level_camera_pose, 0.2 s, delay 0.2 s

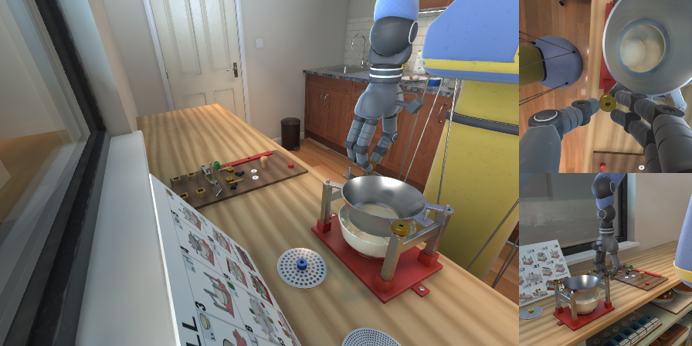R 249 279 533, 0 100 0, -89 0 -46, 18, tips 0 -20 177, 15 23 178, -15 19 178. Base. Camera 455, -3 49 87, 100 6 0
R562570383500600500411500454018t500500500i500500500m500500500 B500500500

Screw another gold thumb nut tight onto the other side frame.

R562570383500600500400500502002t500505498i500492498m500498499
